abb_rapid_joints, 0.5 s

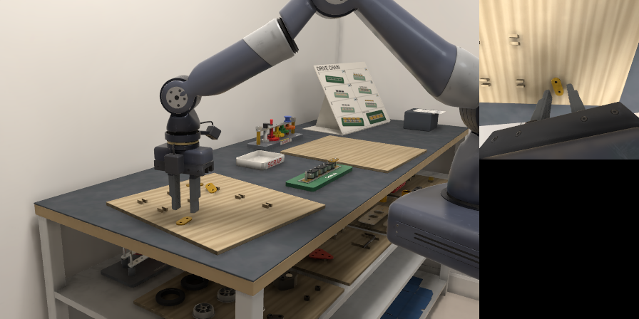R joints -49 61 58 -1 61 109, 445 436 46, 0 -1 -100, -87 -50 0, 32. Torso joints 501. Base. Camera -371 875 381, 79 -56 -25, -57 -82 1
MoveAbsJ [-48.7,60.8,58.3,-0.8,61.3,109.1], vmax, fine, tool0;
g_MoveTo 32.3;
Set_torso [501.4];
Set_base [0.0,0.0,0.0];

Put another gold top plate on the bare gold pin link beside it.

MoveAbsJ [-48.9,61.5,58.1,-0.6,60.6,109.2], vmax, fine, tool0;
Set_base [-0.1,0.1,0.0];
